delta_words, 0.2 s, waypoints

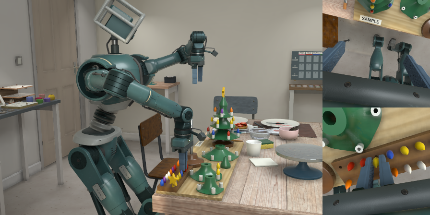R 78 479 1360, 0 100 0, -40 0 -92, 12. L 177 190 1817, -1 100 0, -31 -1 -95, 110. Base. Camera 535, 0 18 98, 100 2 0

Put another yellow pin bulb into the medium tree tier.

R right 43 up 23 near 30 tipaway 0 close 4 L right 0 tipnear 1 B500501500
